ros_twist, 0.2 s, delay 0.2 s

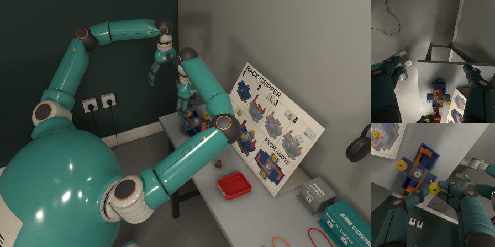R 517 -21 143, -1 0 -100, -96 -27 1, 14, tips 0 -15 145, 12 17 146, -12 15 146. L 599 196 152, 0 0 -100, 95 -32 0, 123, tips 0 71 146, 12 -70 146, -12 -70 146. Base. Camera -137 -699 946, 51 53 -68, 72 -69 0

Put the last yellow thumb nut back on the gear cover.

right_twist: {linear: {x: 0.000, y: 0.003, z: -0.070}, angular: {x: -0.02, y: 0.02, z: 0.40}}
right_gripper: {position: 0.000}
right_thumb: {thumb_x: 0.000, thumb_y: 0.000, thumb_z: 0.000}
right_index: {index_x: 0.000, index_y: 0.000, index_z: 0.000}
right_middle: {middle_x: 0.000, middle_y: 0.000, middle_z: 0.000}
left_twist: {linear: {x: 0.000, y: 0.000, z: 0.000}, angular: {x: 0.00, y: 0.00, z: 0.00}}
left_gripper: {position: 0.123}
left_thumb: {thumb_x: 0.000, thumb_y: 0.000, thumb_z: 0.000}
left_index: {index_x: 0.000, index_y: 0.000, index_z: 0.000}
left_middle: {middle_x: 0.000, middle_y: 0.000, middle_z: 0.000}
cmd_vel: {linear: {x: 0.000, y: 0.000}, angular: {z: 0.00}}
